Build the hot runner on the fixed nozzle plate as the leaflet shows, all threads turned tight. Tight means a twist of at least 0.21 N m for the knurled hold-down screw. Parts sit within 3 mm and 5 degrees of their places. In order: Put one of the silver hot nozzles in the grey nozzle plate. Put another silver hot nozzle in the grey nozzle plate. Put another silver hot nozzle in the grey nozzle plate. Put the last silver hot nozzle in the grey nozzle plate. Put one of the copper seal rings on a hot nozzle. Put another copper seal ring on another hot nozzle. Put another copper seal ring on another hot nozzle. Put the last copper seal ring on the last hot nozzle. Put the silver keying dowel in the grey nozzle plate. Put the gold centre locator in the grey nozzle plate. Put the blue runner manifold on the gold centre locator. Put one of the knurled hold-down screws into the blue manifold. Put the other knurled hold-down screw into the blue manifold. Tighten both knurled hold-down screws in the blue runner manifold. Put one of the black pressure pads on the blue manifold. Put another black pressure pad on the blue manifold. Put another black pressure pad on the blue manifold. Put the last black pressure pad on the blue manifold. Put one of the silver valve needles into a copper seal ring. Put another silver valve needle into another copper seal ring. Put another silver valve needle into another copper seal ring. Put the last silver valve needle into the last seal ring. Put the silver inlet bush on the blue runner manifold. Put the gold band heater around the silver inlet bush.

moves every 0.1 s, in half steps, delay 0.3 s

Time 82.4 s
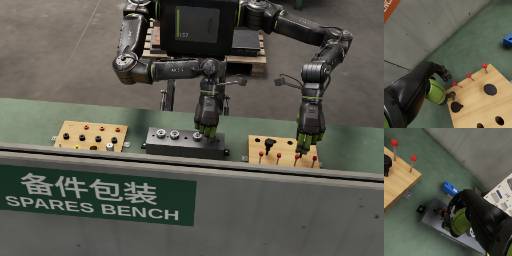C542 R522745509500600500492500400004t518533606i518559608m506543567r491540560l480538555e451712555 L590730488500600501508499600037t515479624i524427625m506428625r490460566l479461559e631693577

hold
hold
R499498501
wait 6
R500504503497500500500
R501508504494500500500
R500508506
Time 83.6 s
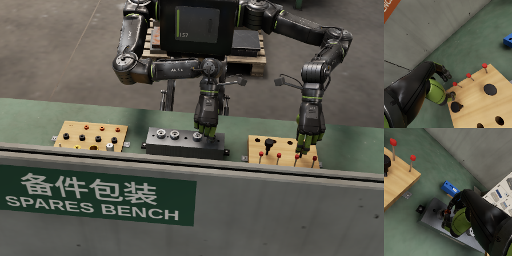C542 R522744509500600500491500400004t518533606i518559608m506543567r491540560l480538555e451712555 L590730488500600501508499600037t515479624i524427625m506428625r490460566l479461559e631693577

R498506504
hold
R499500501
R499500501
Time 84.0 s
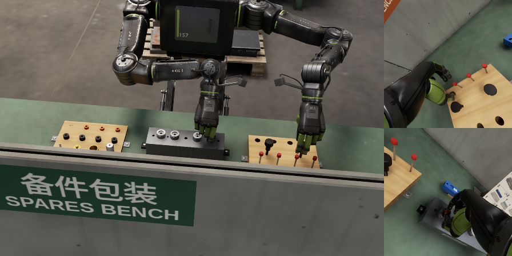C542 R523746509500600498491498400004t518533606i518559608m506543567r491540560l480538555e451713555 L590730488500600501508499600037t515479624i524427625m506428625r490460566l479461559e631693577

R499502501
hold
hold
Rt500502499i501496499l500500501
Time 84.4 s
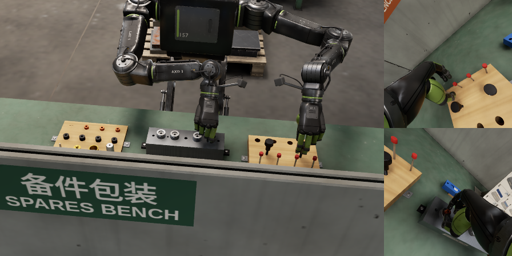C542 R523747509500600498491498400004t518533606i518559608m506543567r491540560l480538555e451713555 L590730488500600501508499600037t515479624i524427625m506428625r490460566l479461559e631693577

Rt500501500i500499500
Rt500499500i500501500l501500500
Rt500496501i499503500l500500499
Rt500494501i499505500
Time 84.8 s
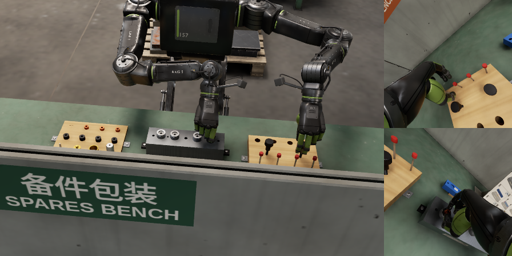C542 R522747509500600498491498400004t518533606i519559608m506543567r491540560l480538555e451713556 L590730488500600501508499600037t515479624i524427625m506428625r490460566l479461559e631693577

Rt499494500i499507500m500500503r500500502l500500501
R498498504t499494500i499506500m500500505
Ri500503500m500500505l500501504
Rt500499500m500500504r500500502
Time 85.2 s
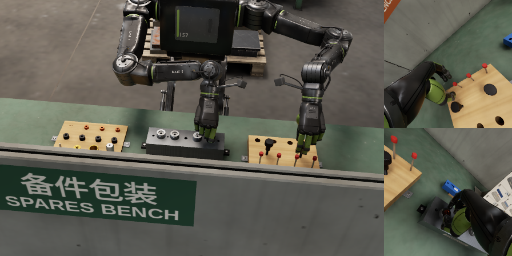C542 R522747509500600498491498400008t518530606i518562608m506543567r491540560l480538555e451713555 L590730488500600501508499600037t515479624i524427625m506428625r490460566l479461559e631693577

Rt500502500i500499500
Rr499500502
Rt500502500r499500502l500501501
R499496501
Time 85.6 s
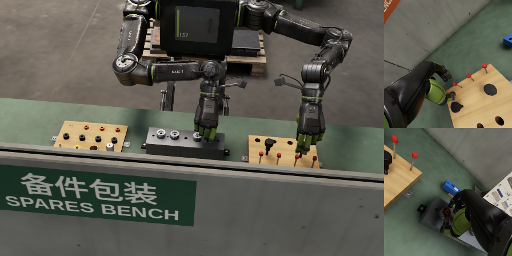C542 R523747509500600498491498400015t517525606i518567608m506543573r491540563l479538558e451713556 L590730488500600501508499600037t515479624i524427625m506428625r490460566l479461559e631693577

R499484501r500500502e497486497
R497470503
R488452505
R473442508499498499500
R438460515500494500500
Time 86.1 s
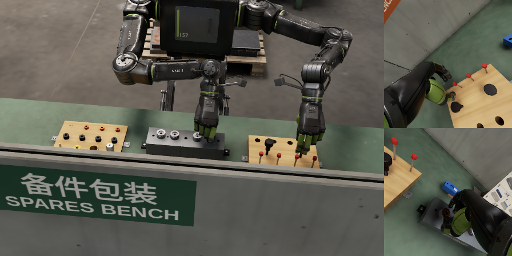C542 R522745509500600498491498400013t517527607i517567608m506543574r490540565l479539559e451712555 L590730488500600501508499600037t515479624i524427625m506428625r490460566l479461559e631693577

R407484521500494500500
R392498523501492499500e396506528
R392498523501492499500
R394498525501492501500
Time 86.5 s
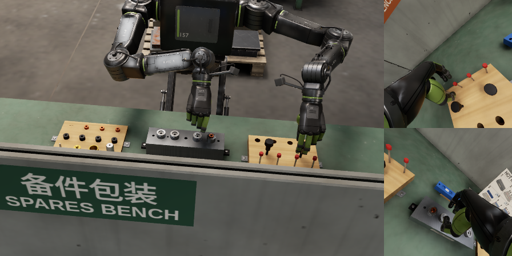C542 R513736511500600498494498400013t517527606i517567608m506543574r490540566l479539559e444708555 L590731488500600501508499600037t515479624i524427625m506428625r490460566l479461559e631693577

R396500525501492501500
R395498523501494501500
R394498525503494500500e409496567
R392498523501492499500e410488577
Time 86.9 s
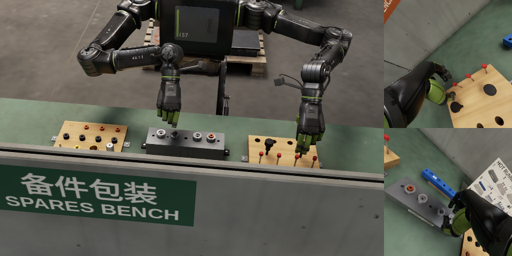C542 R490736516500600498500498400013t517527606i517567608m506543574r490540566l479539559e421710563 L589730488500600501508499600037t515479624i524427625m506428625r490460566l479461559e631693577

R392498523500492500500
R394498525500492500500
R394498525500494500500
R394500525500494500500
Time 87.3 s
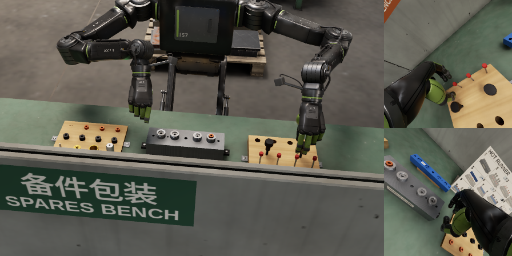C542 R466736521500600498505498400013t517527606i517567608m506543574r490540566l479539559e401709578 L589731488500600501508499600037t515479624i524427625m506428625r490460566l479461559e631693577

R395498523503492500500
R394498522503492500500
R395500523500494500500
R398504523500494500500
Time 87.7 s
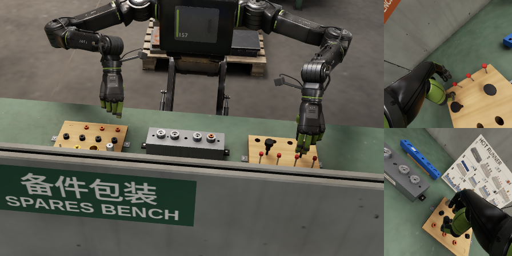C542 R446737525500600498510498401013t517527606i517567608m506543574r490540566l479539559e386706599 L589730488500600500508500600037t515479624i524427625m506428625r490460566l479461559e631693577

R407510521500492500500
R435532514
R465552509
R488558505
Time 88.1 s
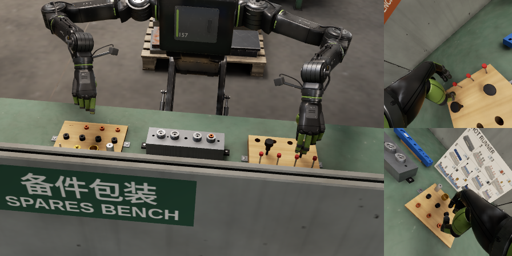C542 R420737531500600499516499401013t517527606i517567608m506543574r490540566l479539559e379700619 L589730488500600500508500600037t515479624i524427625m506428625r490460566l479461559e631693577

R497554503
R501554501
R501550501
R501538504
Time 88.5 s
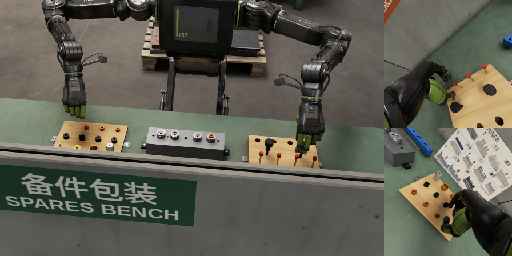C542 R413748532500600499518499402013t517527606i517567608m506543574r490540566l479539559e377698626 L589730488500600501508499600037t515479624i524427625m506428625r490460566l479461559e631693577

R500522503
R501508501
hold
hold
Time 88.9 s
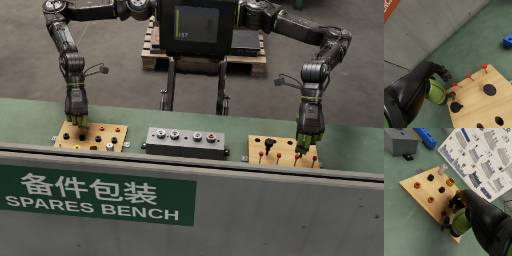C542 R413758532500600499518499402013t517527606i517567608m506543574r490540566l479539559e378700625 L589730488500600501508499600037t515479624i524427625m506428625r490460566l479461559e631693577

hold
hold
hold
R501498501
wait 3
R501504501t500501500
R501512501
R501516501
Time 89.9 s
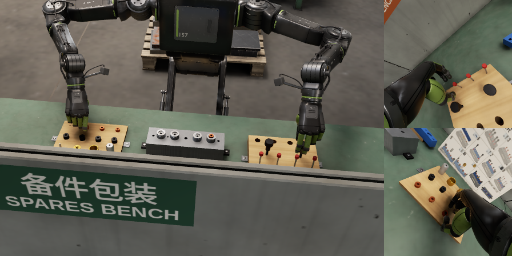C542 R414759532500600499518499402013t517527606i517567608m506543574r490540566l479539559e378701625 L589730488500600501508499600037t515479624i524427625m506428625r490460566l479461559e631693577

R501512501
R501506501
hold
hold
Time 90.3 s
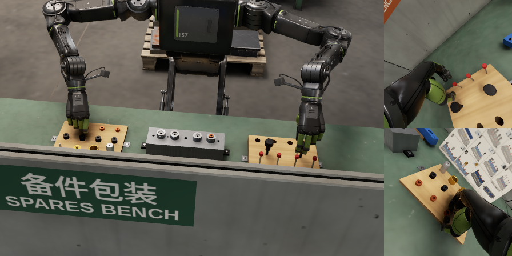C542 R414762532500600499518499402012t517528606i517567608m506543574r490540566l479539559e378701625 L589730488500600501508499600037t515479624i524427625m506428625r490460566l479461559e631693577

Rt500504500i500495500
hold
Rt500504500
Ri500495500
Rt500502500i500495500
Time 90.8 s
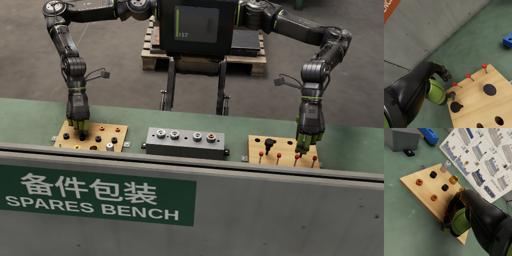C542 R414763532500600499518499402011t517529607i517566608m506543574r490540566l479539559e378702625 L589730488500600501508499600037t515479624i524427625m506428625r490460566l479461559e631693577

Rt500501500
Rt500499499i500499499
Rt501502498i501497498m500500498r500501498l500500498
Rt501503497m500500497r500500497
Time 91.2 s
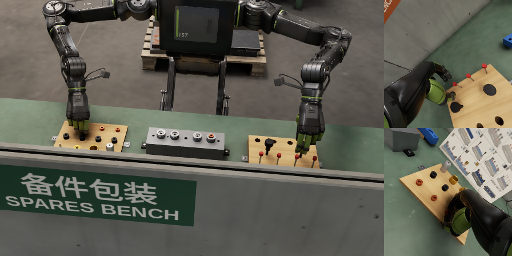C542 R414763532500600499518499402005t517532607i518560608m506543574r490540566l479539559e378702625 L589730488500600501508499600037t515479624i524427625m506428625r490460566l479461559e631693577

Rt501505498i501496498m500500497l501500497
Ri500495498m500500497r500500497
Rm500500497r500500497l501501498
Rm500500497l500500498
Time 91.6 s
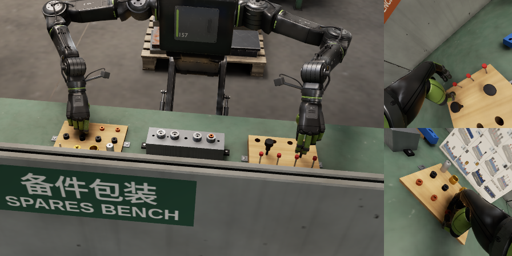C542 R414763532500600499518499402004t518533606i519559608m506543571r490540564l479539558e378702625 L589730488500600501508499600037t515479624i524427625m506428625r490460566l479461559e631693577

Ri501495498m500500497r500500498l501499499
hold
hold
Rl501499500
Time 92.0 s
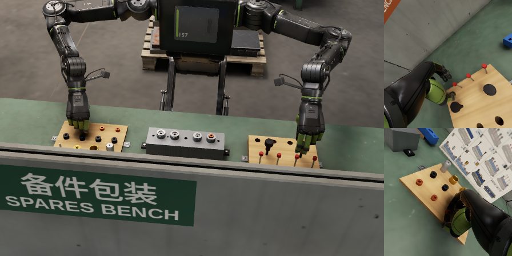C542 R414763532500600499518499402004t518533606i518559608m506543568r490540561l479540555e378702625 L589730488500600501508499600037t515479624i524427625m506428625r490460566l479461559e631693577

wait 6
R500486503
R500472503
R499452501
R501436501
R501428501
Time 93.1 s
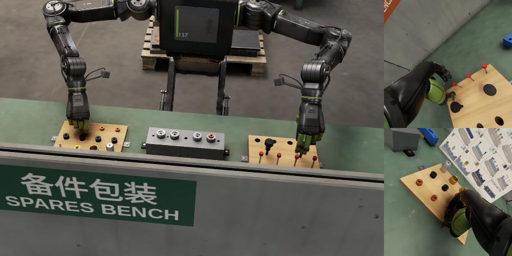C542 R414762532500600499518499402004t518533606i518559608m506543566r490540560l480538555e378701625 L589730488500600501508499600037t515479624i524427625m506428625r490460566l479461559e631693577

R506426500
R527432495500502500500e500494482
R552444489500504500500
R576466483500506500500
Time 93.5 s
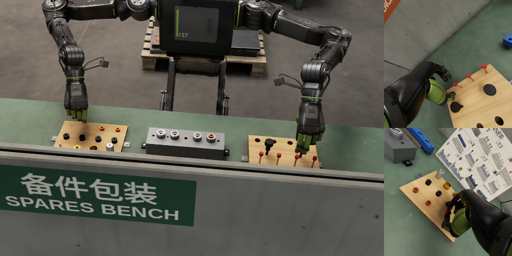C542 R414749532500600499518499402004t518533606i518559608m506543566r490540560l480538555e378699626 L589730488500600501508499600037t515479624i524427625m506428625r490460566l479461559e631693577

R595488480500506500500
R601496478500508500500
R602498479500508500500
R600498481500508500500
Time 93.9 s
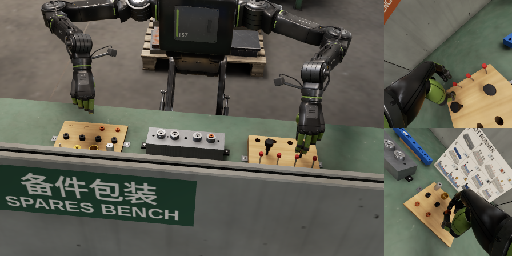C542 R424738530500600499515499401004t518533606i518559608m506543566r490540560l480538555e379700618 L589730488500600501508499600037t515479624i524427625m506428625r490460566l479461559e631693577

R600498481500508500500
R602498479500506500500e563516405
R601498478499506501500e567506409
R599498479499508501500e576508414
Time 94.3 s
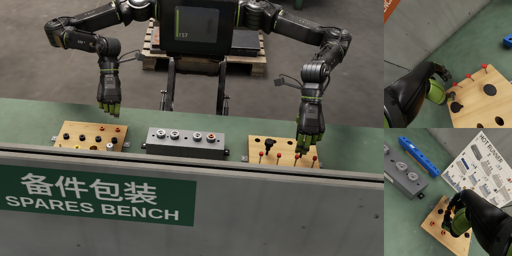C542 R446738525500600499509499400004t518533606i518559608m506543566r490540560l480538555e386707598 L589730488500600501508499600037t515479624i524427625m506428625r490460566l479461559e631693577

R600498481500508500500e581508420
R600498481500508500500
R599498479500508500500
R599496479500508500500
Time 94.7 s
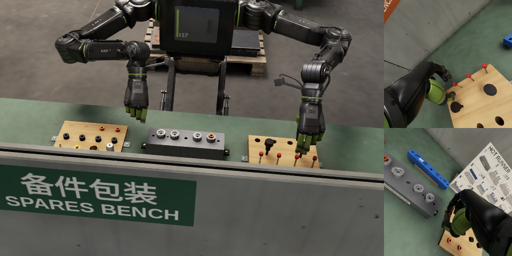C542 R469738520499600499503499400004t518533606i518559608m506543566r490540560l480538555e401710578 L589730488500600501508499600037t515479624i524427625m506428625r490460566l479461559e631693577

R599498479500508500500
R598498481497508500500
R589500483497506500500
R562518488499504499500
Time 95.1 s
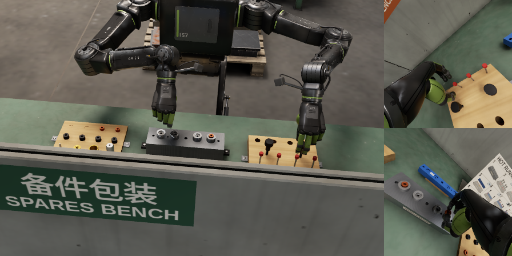C542 R488738515500600500498500400004t518533606i518559608m506543566r490540560l480538555e421710563 L590731488500600501508499600037t515479624i524427625m506428625r490460566l479461559e631693577

R533534495e533510495
R510532499
R499518501
R497508503
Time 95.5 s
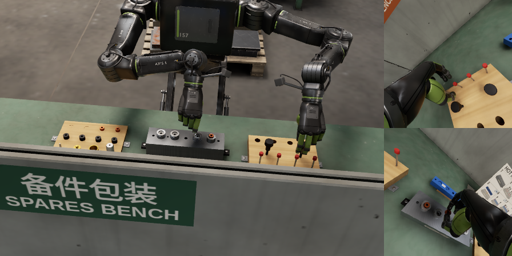C542 R510739511499600500492500400004t518533606i518559608m506543566r490540560l480538555e440711556 L590731488500600501508499600037t515479624i524427625m506428625r490460566l479461559e631693577

hold
hold
hold
hold
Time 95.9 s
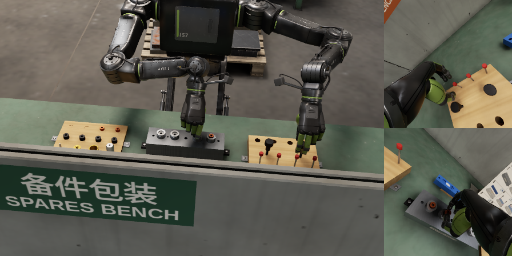C542 R512745510500600499492499400004t518533606i518559608m506543566r490540560l480538555e441713557 L589730488500600500508499600037t515479624i524427625m506428625r490460566l479461559e631693577

R497498503
R494498502
hold
hold
R500498503
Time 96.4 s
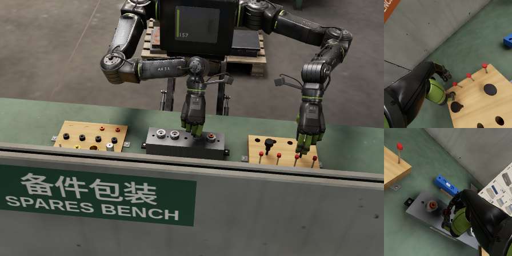C542 R512745510500600499492499400004t518533606i518559608m506543566r490540560l480538555e441713557 L590730488500600501508499600037t515479624i524427625m506428625r490460566l479461559e631693577

hold
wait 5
R499502501498500504500
R499508501497500505500
R499508501
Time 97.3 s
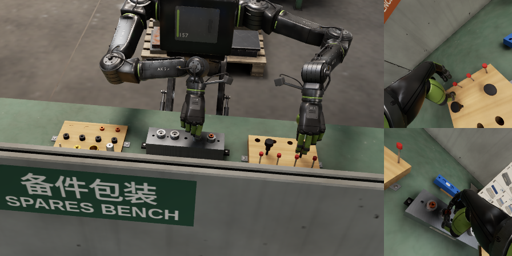C542 R511745510500600499492499400004t518533606i518559608m506543566r490540560l480538555e441713557 L590730488500600501508499600037t515479624i524427625m506428625r490460566l479461559e631693577

hold
R497502503
hold
R499500501
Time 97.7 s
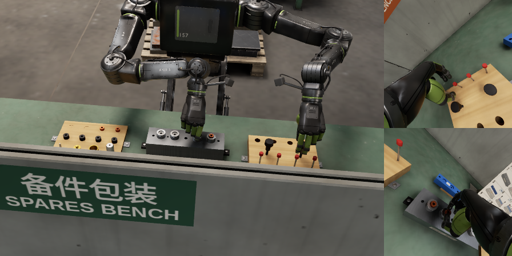C542 R511746510497600498492498400004t518533606i518559608m506543566r490540560l480538555e441713557 L590730488500600501508499600037t515479624i524427625m506428625r490460566l479461559e631693577

R499500501
hold
hold
Rt500503499i501497499
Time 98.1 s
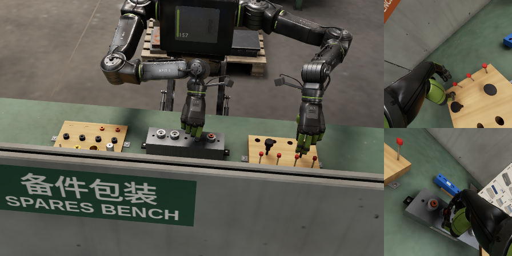C542 R511747510497600498492498400004t518533606i518559608m506543566r490540560l480538555e441713557 L590730488500600501508499600037t515479624i524427625m506428625r490460566l479461559e631693577

Rt500501500i500499500
Rt500499500i500501500
Rt500496501i499503500
Rt500494501i499505500
Rt499494500i499507500m500500504r500500502l500500501
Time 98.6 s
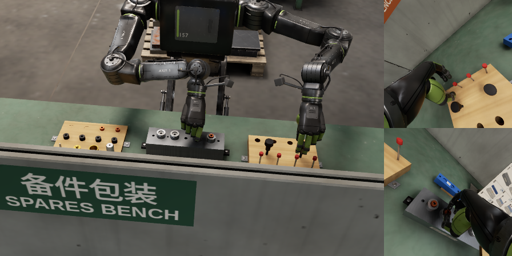C542 R511747510497600498492498400004t518533606i519559608m506543566r490540560l480538555e441714557 L590730488500600501508499600037t515479624i524427625m506428625r490460566l479461559e631693577

Rt499494500i499507500m500500506l499500503
Rm500500506
Rt500499500i500501500r500500502l500500502
Rt500502500i500499500m500500502r500500502
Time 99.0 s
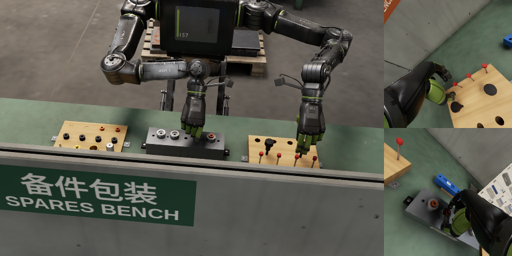C542 R511747510497600498492498400011t518528607i518564608m506543567r490540560l480538555e441714557 L590730488500600501508499600037t515479624i524427625m506428625r490460566l479461559e631693577

Rt500503500i500498500l500501501
Rr500500502
R499496501l500501501
R499486501r500500502l500500501
R497470503t500502499m500501501
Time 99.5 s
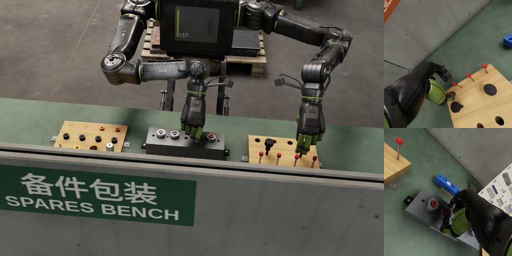C542 R511747510497600498492498400014t517526607i517567608m506543574r491540564l479538558e441714557 L590730488500600501508499600037t515479624i524427625m506428625r490460566l479461559e631693577

R488452505t500501500
R475442508
R439460516500496500500t500499500
R409484524501492499500e409496527
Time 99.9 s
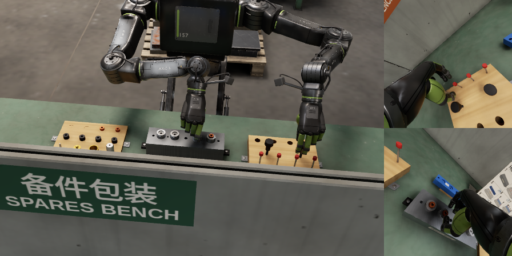C542 R511743510497600498492498400012t517528606i517567608m506543574r491540566l478539559e441712557 L590731488500600501508499600037t515479624i524427625m506428625r490460566l479461559e631693577

R393498527501490499500e393500542
R393498527501490499500
R395498529501490499500
R398498529500490500500
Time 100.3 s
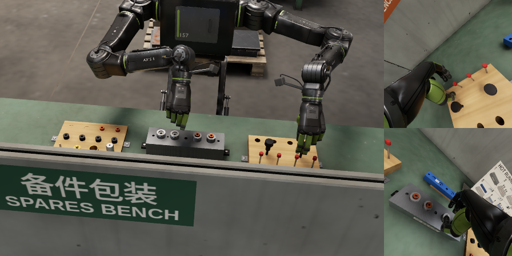C542 R496736514498600498496498400013t517527606i517567608m506544574r491540566l478539559e429709559 L590731488500600501508499600037t515479624i524427625m506428625r490460566l479461559e631693577

R396498528500490500500
R396498528501492499500
R395500529501492499500
R393498527501490499500e427476596
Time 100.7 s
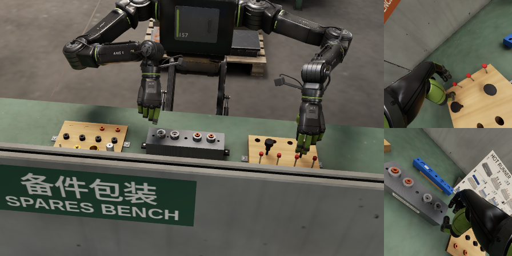C542 R474736520498600498504498400013t517527606i517567608m506544574r491540566l478539559e407710572 L590730488500600501508499600037t515479624i524427625m506428625r490460566l479461559e631693577

R395498526501490499500
R396500528501492499500
R399504528501490499500
R409512524500490500500
